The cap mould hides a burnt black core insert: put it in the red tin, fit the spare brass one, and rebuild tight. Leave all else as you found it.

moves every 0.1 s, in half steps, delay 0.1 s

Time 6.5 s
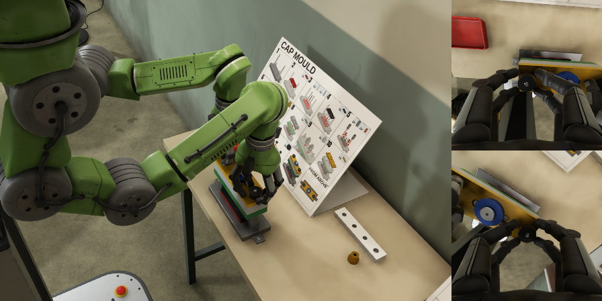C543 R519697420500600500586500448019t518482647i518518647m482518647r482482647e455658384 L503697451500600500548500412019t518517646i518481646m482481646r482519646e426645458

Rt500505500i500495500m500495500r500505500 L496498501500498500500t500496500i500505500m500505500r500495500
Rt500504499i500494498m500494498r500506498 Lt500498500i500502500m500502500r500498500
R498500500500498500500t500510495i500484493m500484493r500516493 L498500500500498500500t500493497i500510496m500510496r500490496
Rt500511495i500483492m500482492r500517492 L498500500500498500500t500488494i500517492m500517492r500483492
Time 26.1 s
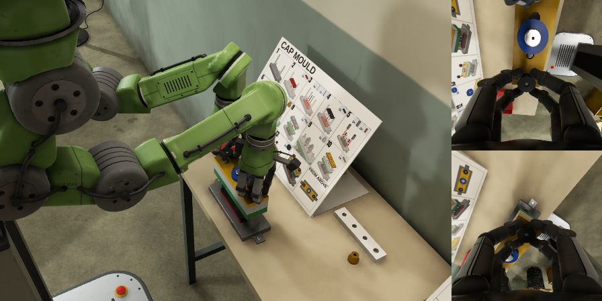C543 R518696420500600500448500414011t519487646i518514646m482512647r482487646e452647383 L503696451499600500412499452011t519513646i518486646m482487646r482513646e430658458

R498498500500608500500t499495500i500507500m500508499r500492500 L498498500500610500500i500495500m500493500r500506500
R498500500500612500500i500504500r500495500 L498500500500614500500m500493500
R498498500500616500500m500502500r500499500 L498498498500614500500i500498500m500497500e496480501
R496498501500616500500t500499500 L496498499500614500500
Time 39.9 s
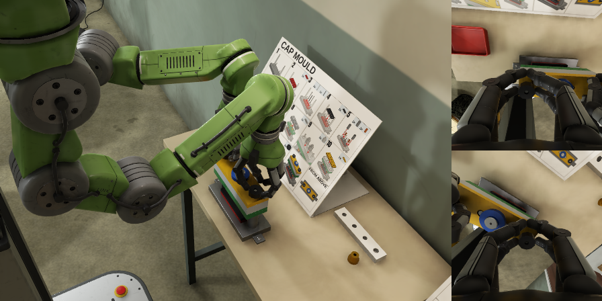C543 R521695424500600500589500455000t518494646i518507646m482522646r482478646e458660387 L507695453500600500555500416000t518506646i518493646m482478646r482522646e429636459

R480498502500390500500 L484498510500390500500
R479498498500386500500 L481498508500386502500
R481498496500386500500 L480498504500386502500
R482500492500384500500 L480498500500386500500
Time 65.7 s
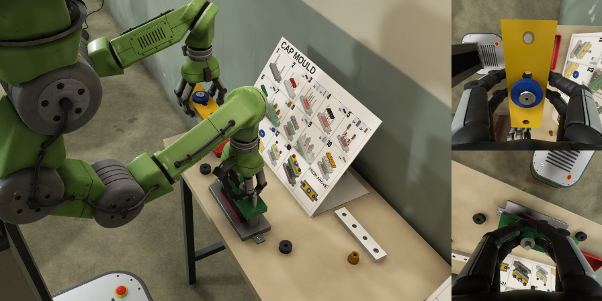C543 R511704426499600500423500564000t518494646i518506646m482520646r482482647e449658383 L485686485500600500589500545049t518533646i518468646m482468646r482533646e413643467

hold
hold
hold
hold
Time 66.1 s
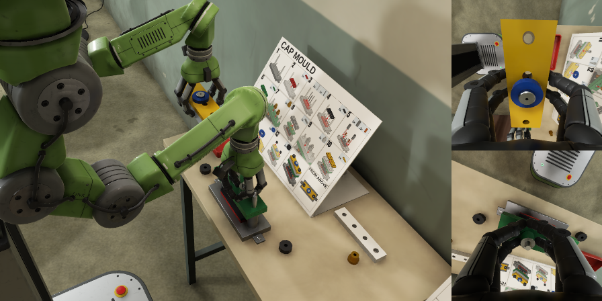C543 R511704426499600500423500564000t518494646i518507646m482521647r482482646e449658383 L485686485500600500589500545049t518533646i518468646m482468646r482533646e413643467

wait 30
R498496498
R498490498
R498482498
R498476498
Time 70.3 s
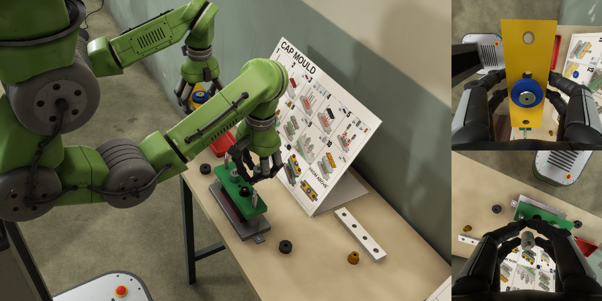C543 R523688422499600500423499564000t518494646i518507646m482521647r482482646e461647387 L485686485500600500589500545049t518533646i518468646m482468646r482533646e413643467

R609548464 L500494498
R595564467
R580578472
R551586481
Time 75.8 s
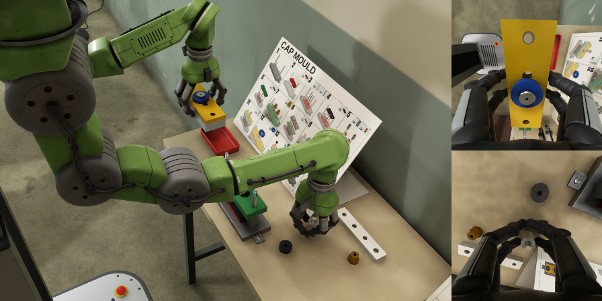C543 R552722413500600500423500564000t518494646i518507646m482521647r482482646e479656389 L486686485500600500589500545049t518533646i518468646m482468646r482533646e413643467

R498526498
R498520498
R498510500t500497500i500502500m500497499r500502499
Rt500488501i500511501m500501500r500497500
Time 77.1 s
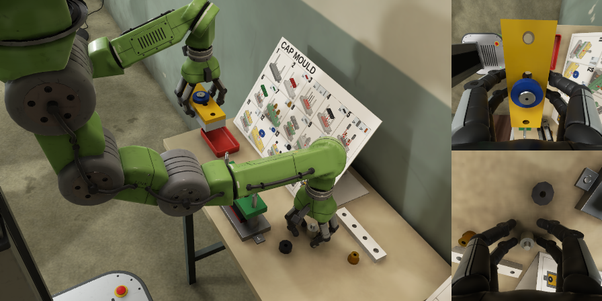C543 R553723413501600500422501563032t518476647i518524647m482525647r482475646e478656389 L486686485500600500589500545049t518533646i518468646m482468646r482533646e413643467

R488406503
R467396509500500502500
R440394517t500504500i500497500m500497500r500502500
R414412527t500503499i500497499m500497499r500503499
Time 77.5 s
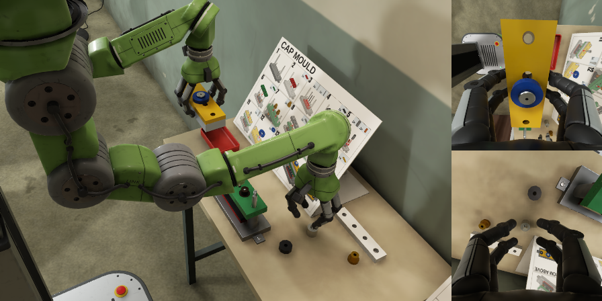C543 R548703414501600500422500563032t518476647i518524647m482525647r482475646e474651388 L486686485499600500589500545049t518533646i518468646m482468646r482533646e413643467

R393432533t500507498i500490498m500491498r500509498
R383448536t500501500i500498500m500498500r500503500
R383462536t500504499i500495499m500495499r500504499e428480487 Le502500502
R397494533t500498501i500503501m500502501r500498501e435488483 Le502502502
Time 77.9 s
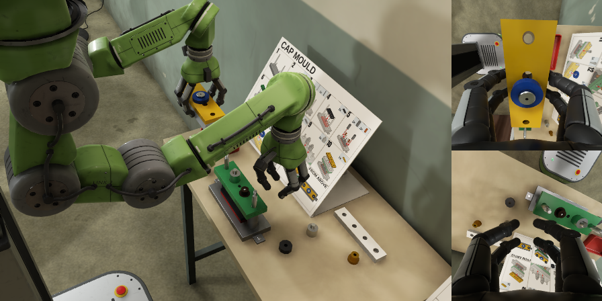C543 R525688421502600500422501563021t518481646i518518646m482519646r482481646e457648386 L485686485499600500589500545049t518533646i518468646m482468646r482533646e413643467

R419528524e451510484
R452546513501502504500e471524488 Le500496500
R478546505500502502500
R492528502
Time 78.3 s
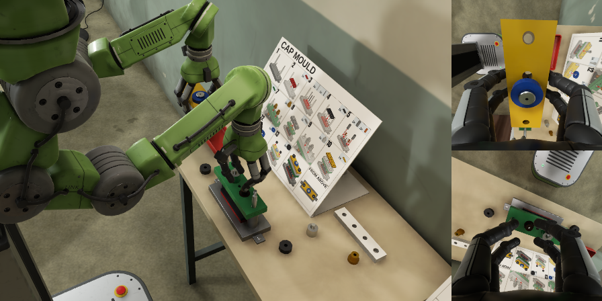C543 R511694426501600500423500564024t518480647i518520646m482520646r482480646e449652383 L485686485500600500589500545049t518533646i518468646m482468646r482533646e413643467

hold
hold
hold
hold
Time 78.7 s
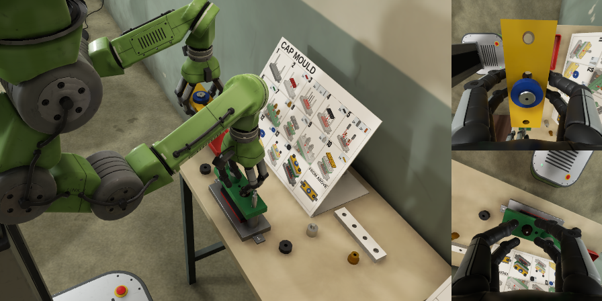C543 R510697426500600500423500564025t518480647i518520646m482520646r482480646e449653383 L486686485500600500589500545049t518533646i518468646m482468646r482533646e413643467

hold
R500512498
R500526498
R498532498
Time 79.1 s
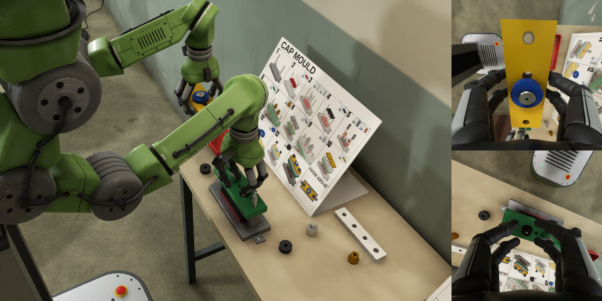C543 R510699426500600500423500564025t518480647i518520646m482520646r482480646e449654383 L485686485500600500589500545049t518533646i518468646m482468646r482533646e413643467

R498532498
R496524499
R498516498t500503500i500497500m500498500r500502500
R498508498t500505500i500495500m500496500r500504500
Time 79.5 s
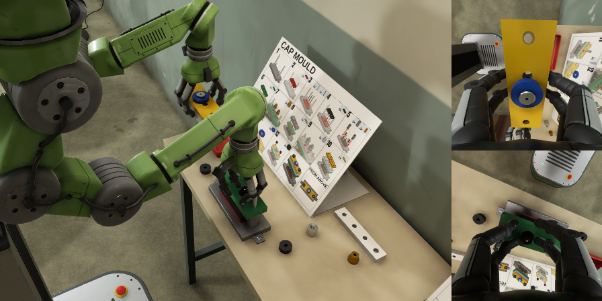C543 R510705426500600500423500564025t518480647i518520646m482520646r482480646e448657382 L485686485500600500589500545049t518533646i518468646m482468646r482533646e413643467

Rt500505500m500496500
Rt500505500i500495500m500496500r500504500
Rt500505500i500495500m500496500r500504500
Rt500505500i500495500m500498500r500504500
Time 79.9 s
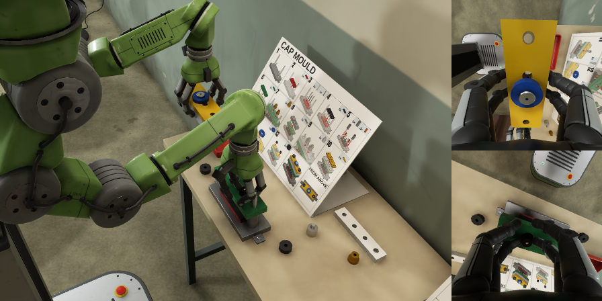C543 R510706426500600500423500564013t518486647i518515647m482517647r482483646e448657382 L485686485500600500589500545049t518533646i518468646m482468646r482533646e413643467

Rt500505500i500495500m500501500r500499500
Rt500505500i500495500m500501500
Rt500505500i500495500
Rt500504500i500495500
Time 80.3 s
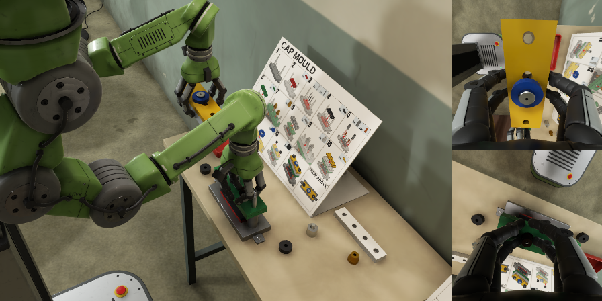C543 R510706426500600500423500564000t518493647i518509647m482517647r482483647e448657382 L485686485500600500589500545049t518533646i518468646m482468646r482533646e413643467

Rt500502499i500497499m500496499r500504499
Rt500507496i500489495m500487496r500512496
R498498500t500512494i500483491m500481493r500519493
R498488500t500513494i500482491m500481492r500519493
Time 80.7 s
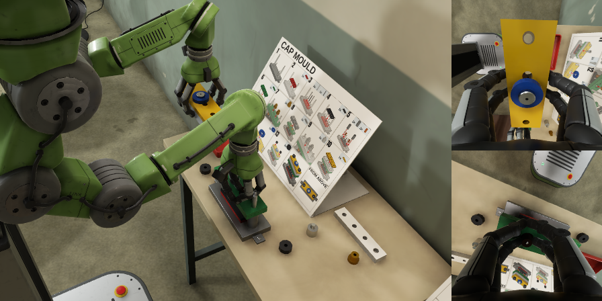C543 R510706426500600500423500564000t518495646i518506646m482515646r482485646e448657382 L485686485500600500589500545049t518533646i518468646m482468646r482533646e413643467

R498476498t500512494r500519492
R498466498
R498466498
R498478498t500505498i500491496m500491497r500509497
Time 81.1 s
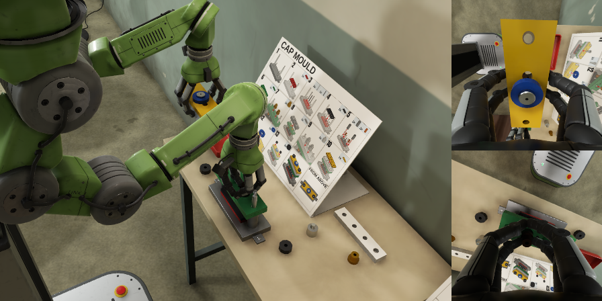C543 R510700426500600500423500564000t518496646i518506646m482514646r482485646e449655382 L485686485500600500589500545049t518533646i518468646m482468646r482533646e413643467

Rt500501499i500497498m500495498r500505498
Rt500501499r500505499
hold
R498494498m500494498 L496492501
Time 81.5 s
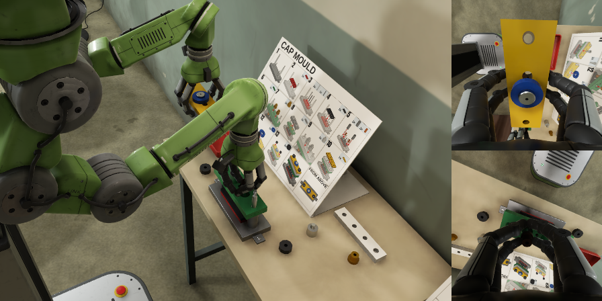C543 R510699426500600500423500564000t518494646i518507646m482515646r482484647e449654383 L486686485500600500589500545049t518533646i518468646m482468646r482533646e413643467

R498476500500502500500t500502499r500506498 L490492512
R497456505500504500500 L484494528
R491444524500506500500 L475494544
R487446552500510500500 L469494554e490504510
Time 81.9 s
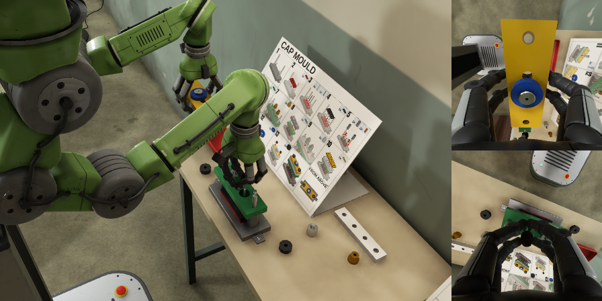C543 R510691428500600500425500566000t518494646i518507646m482515646r482484647e450650384 L482686491500600500589500545049t518533646i518468646m482468646r482533646e411643468

R484470585500512500500i500497499e527476541 L465494563
R481496609500512500500e530488555 L464494569
R479510619500514500500e532498563 L463492574
R477514620502514500500 L461494574
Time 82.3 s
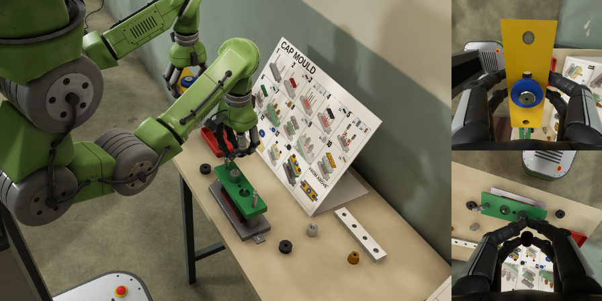C543 R506689450500600499432501573000t518494646i518507646m482515646r482484647e457647396 L475686506500600499589500545049t518533646i518468646m482468646r482533646e409643471

R475512620504514499500 L460494572
R477512620504514499500 L462492570
R477514620502514500500 L465492563
R478518617504514499500 L469492556
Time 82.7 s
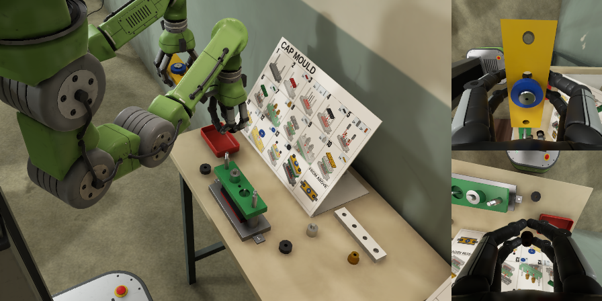C543 R501692477500600498440501580000t518494646i518507646m482515646r482484647e462646414 L467686522500600499589500545049t518533646i518468646m482468646r482533646e408642475

R481538609504514499500 L475492544
R483558592504512499500 L482492532
R486572560506512499500e504502530 L489492515e504510511
R492578530506514499500e500502508 Le505510505
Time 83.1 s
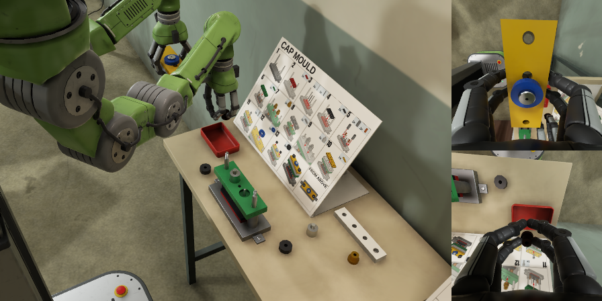C543 R498704498500600498448501585000t518494646i518507646m482515646r482484647e464645428 L463686530500600499589500545049t518533646i518468646m482468646r482533646e408643478

R496568509504512499500
R498548500504510499500
R499528496
Ri500496499
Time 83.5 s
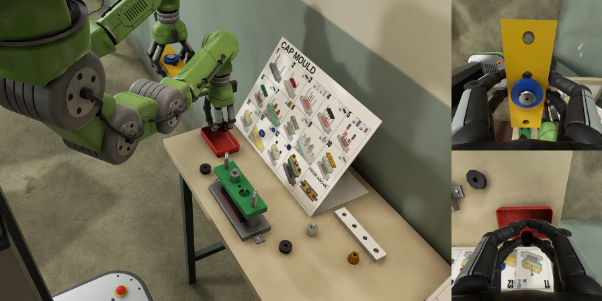C543 R497716499500600499454501589000t518494646i518507646m482515646r482484647e464646430 L463686530500600500589500545049t518533646i518468646m482468646r482533646e408643478

R500500498502502500500
hold
R499498496i500496498
hold
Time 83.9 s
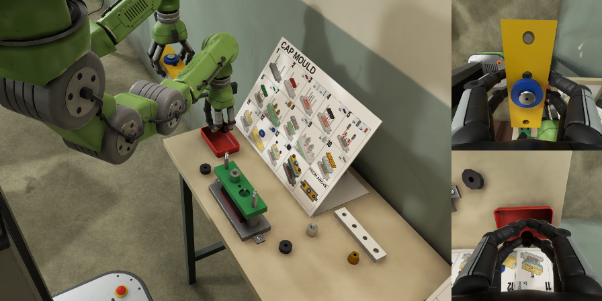C543 R497716500500600500455500589000t518494646i518507646m482515646r482484647e464646430 L463686530500600500589500545049t518533646i518468646m482468646r482533646e408643478

hold
R501496496 L499492494
R501496494 L501492494
L501490494
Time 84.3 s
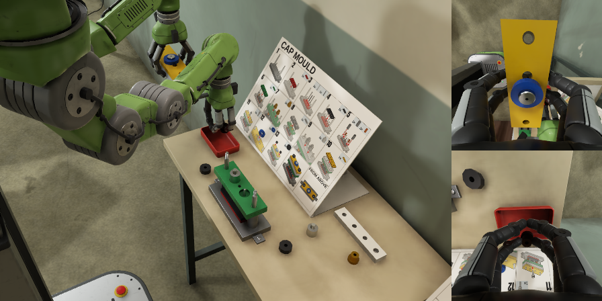C543 R497716499500600500455500589000t518494646i518507646m482515646r482484647e464646429 L463686529500600500589500545049t518533646i518468646m482468646r482533646e408643478

hold
hold
R499510496
R499524496
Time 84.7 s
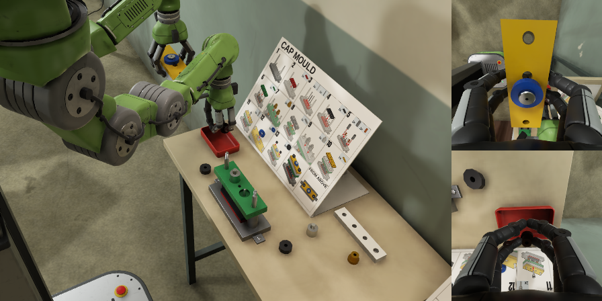C543 R498717499500600500455500589000t518494646i518507646m482515646r482484647e464647429 L463686529500600500589500545049t518533646i518468646m482468646r482533646e408643478

R499530496
R499530496
R499524496
R497516497t500502499i500497499
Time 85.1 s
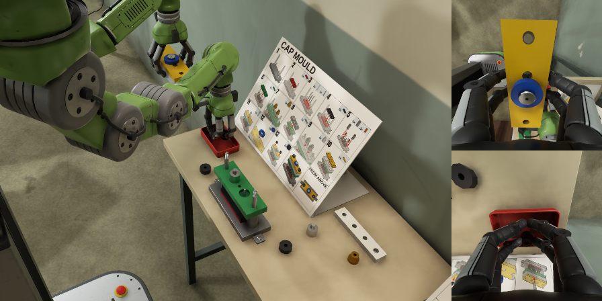C543 R498724499500600500455500589000t518494646i518507646m482515646r482484647e465648430 L463686529500600500589500545049t518533646i518468646m482468646r482533646e408643478

R499506496t500497500i500502500m500497499r500503499
R499500496502498500500t500489500i500510500m500503499r500498499
Rt500484501i500515501m500506500r500494500
R499498496500498500500i500514501m500506500r500494500
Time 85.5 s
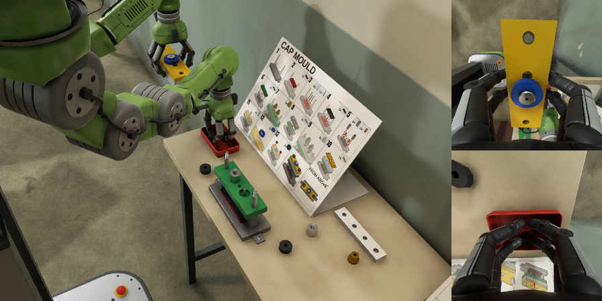C543 R498725499500600500454500589015t518484646i518515646m482518646r482482646e465648430 L463686529500600500589500545049t518533646i518468646m482468646r482533646e408643478

Rt500493500r500495500
Ri500503500r500498500
hold
Rt500501500
R497494497i500499500
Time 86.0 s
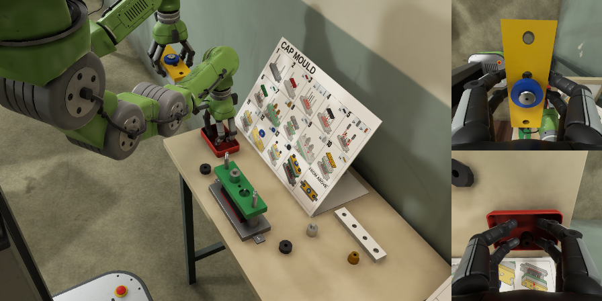C543 R498725499500600500454500589029t518477646i518523647m482522646r482478647e465648430 L463686529500600500589500545049t518533646i518468646m482468646r482533646e408643478

R497476497
R499452494
R505428487
R515416474500498500500t500498500i500502500m500502500r500498500
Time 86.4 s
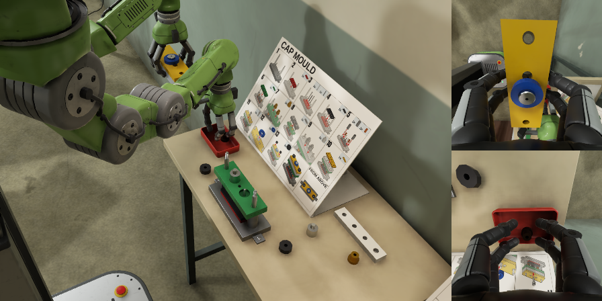C543 R498716498500600500454500589028t518478646i518522647m482522646r482478647e464647428 L463686529500600500589500545049t518533646i518468646m482468646r482533646e408643478

R539434444500496500500
R561462411498496500500
R573486394498496500500
R577496391498496500500 L501492494
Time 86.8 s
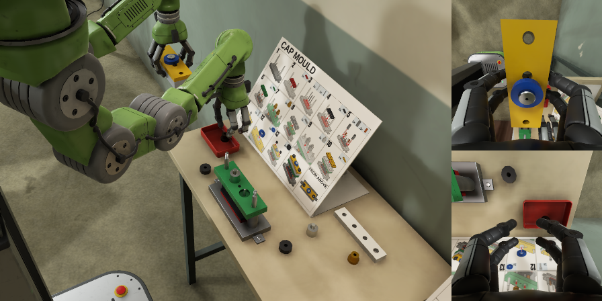C543 R510706483500600501451499587031t518476646i518524647m482524646r482476647e467649417 L463686529500600500589500545049t518533646i518468646m482468646r482533646e408643478

R576500389498496500500 L506494482
R576500389498496500500 L512494469
R576502389498496498500e523496454 L518492453e501502496
R578500389498496498500e513494477 L526490441e503504485
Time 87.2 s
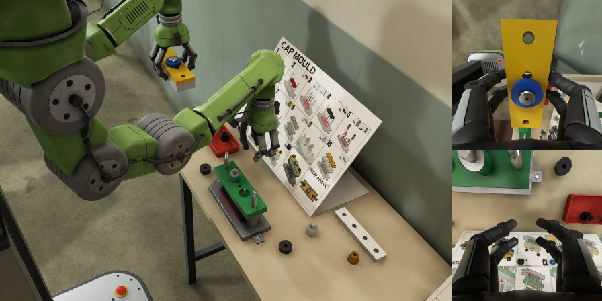C543 R527706459500600501448499586031t518476646i518524647m482524646r482476647e471651406 L466686523500600500589500545049t518533646i518468646m482468646r482533646e408644476

R576500389498496500500e529496463 L532494432e504506483
R576502389500496500500e531496465 L535496425e504506483
R577500391500496498500e534492466 L537492424e507502484
R575500394498496498500e538490469 L535492425e509502486
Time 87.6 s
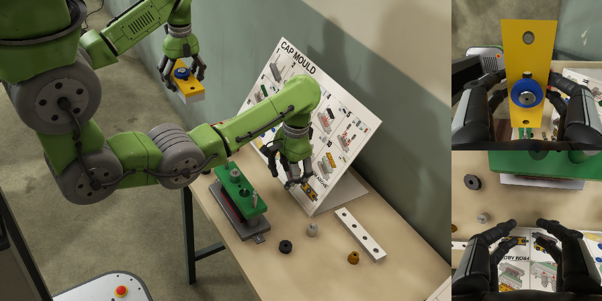C543 R544707436500600501446499584031t518476646i518524647m482524646r482476647e477650397 L474686508500600500589500546049t518533646i518468646m482468646r482533646e409645472

R575500394498494498500e543486470 L535492425e512502487
R575498394e549480469 L533492425e516502488
R575498394500496498500 L530492432e516500488
R571502395500496498500 L528494439e514496491
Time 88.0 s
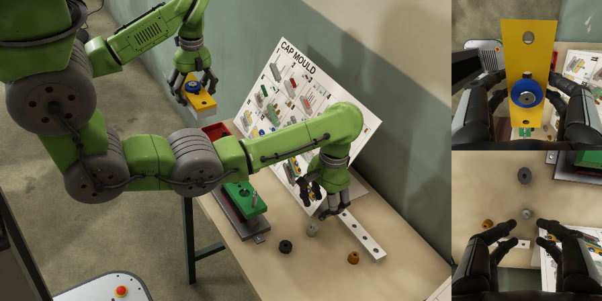C543 R562707413500600501442499582031t518476646i518524647m482524646r482476647e488646390 L481686492499600501589500546049t518533646i518468646m482468646r482533646e412646469

R562518409500496498500 L522494450
R548534430498496498500 L515492464
R528544459498496498500 L506494482
R509542484
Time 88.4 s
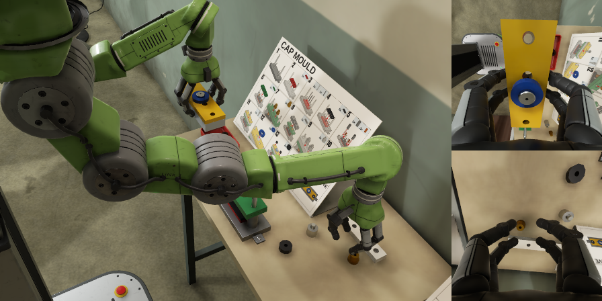C543 R573714397499600500440499580032t518476646i518524647m482524646r482476647e497644385 L486686484499600500589500546049t518533646i518468646m482468646r482533646e414646467

R498526498
R497506503
hold
hold
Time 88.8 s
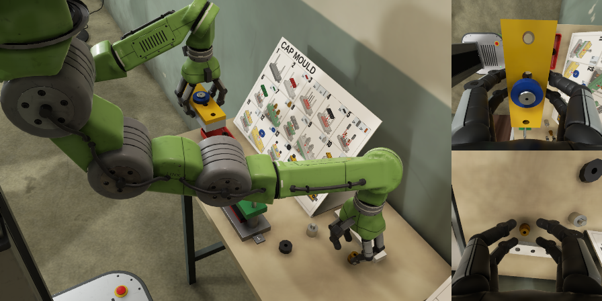C543 R573718397500600500440500580032t518476646i518524647m482524646r482476647e497645385 L486686484500600500589500545049t518533646i518468646m482468646r482533646e414646467

hold
hold
R497498503 L497494503
R495498503
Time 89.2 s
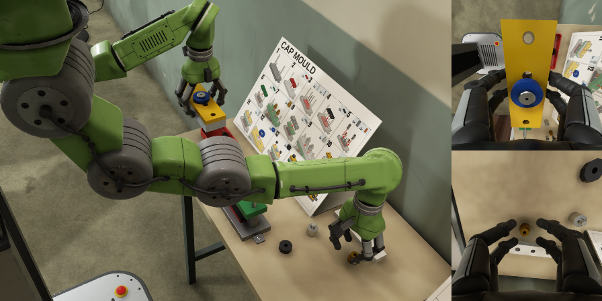C543 R573718397500600500440500580032t518476646i518524647m482524646r482476647e497645385 L486686484500600500589500545049t518533646i518468646m482468646r482533646e414646467

L497494503
R496496501
hold
hold
R498508492
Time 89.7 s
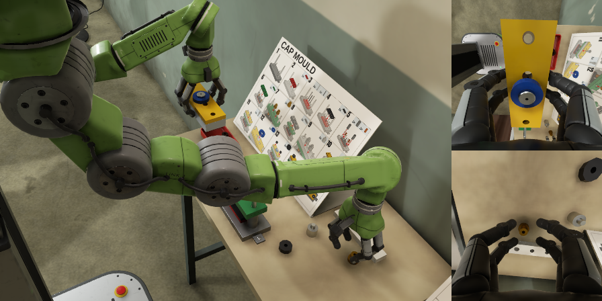C543 R573718397500600500440500580032t518476646i518524647m482524646r482476647e497645385 L486686485500600500589500545049t518533646i518468646m482468646r482533646e414646467

R499520486
R498526490
R497528497
R498522498
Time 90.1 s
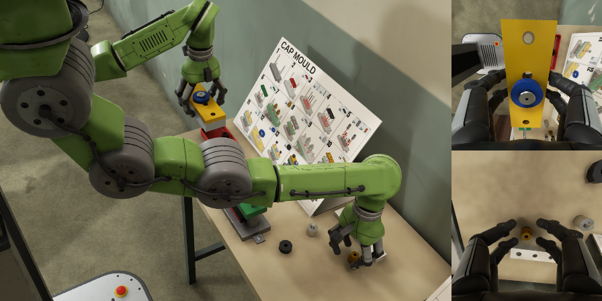C543 R573723395500600500440500580032t518476646i518524647m482524646r482476647e498646384 L486686485500600500589500545049t518533646i518468646m482468646r482533646e414646467

R498514498t500503500i500496500m500498500r500503500
Rt500505500i500494500m500495500r500505500
Rr500505500
Rt500505500i500494500m500495500r500505500
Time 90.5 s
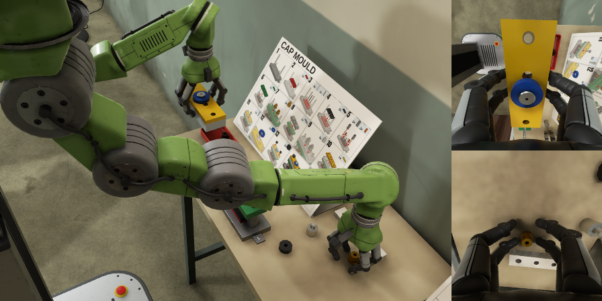C543 R574726395500600500440500580024t518480646i518520647m482521646r482479647e499646384 L486686485500600500589500545049t518533646i518468646m482468646r482533646e414646467

Rt500505500i500494500m500495500r500505500
R496498501t500505500i500494500m500495500r500505500
Rt500505500i500494500m500495500r500505500
Rt500505500i500494500m500499500r500501500
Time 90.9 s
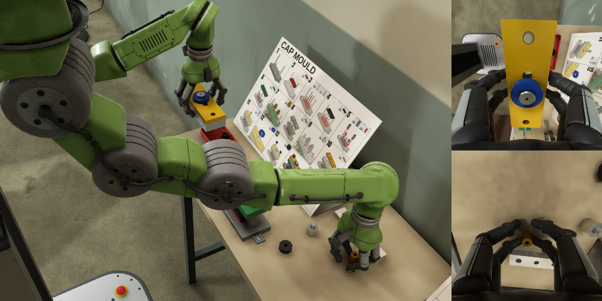C543 R574726395500600500440500580011t518486646i518513647m482516647r482484647e499646384 L486686485500600500589500545049t518533646i518468646m482468646r482533646e414646467

Rt500505500i500494499m500500499
Rt500505500i500494499m500500499r500500499
Rt500505500i500495500
Rt500503500i500499500r500502499
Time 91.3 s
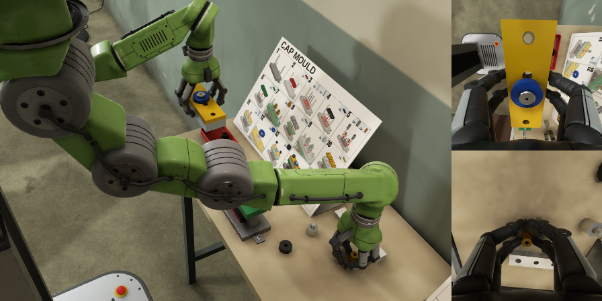C543 R574726395500600500440500580000t518492647i518507647m482517646r482483647e499646384 L486686485500600500589500545049t518533646i518468646m482468646r482533646e414646467

Rt500503498i500495497m500494498r500508498
Rt500502498i500495497m500495499r500507498
R498494498502498500500
R498484498
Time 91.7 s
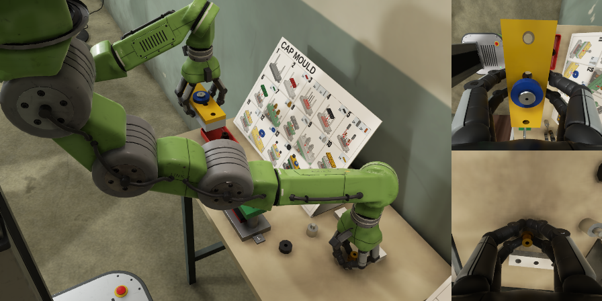C543 R574726395500600500440500580000t518493646i518506646m482516646r482485646e499646384 L486686485500600500589500545049t518533646i518468646m482468646r482533646e414646467

R494468501500498500500
R487448505500496500500
R474434512500494500500
R446432526500494500500
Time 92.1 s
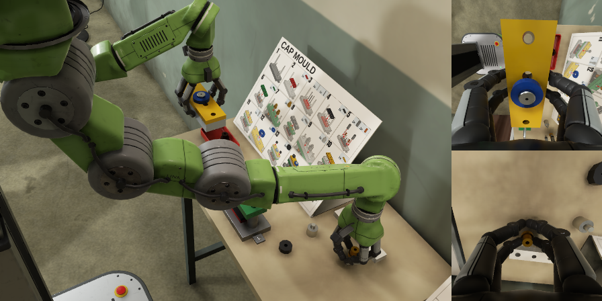C543 R572718396500600501438500578000t518493646i518506646m482516647r482485646e494646384 L486686485499600500589500545049t518533646i518468646m482468646r482533646e414646467

R422432537500492500500
R405438545498492500500
R396442551498492502500e424498510 Le504500501
R395446553501492504500
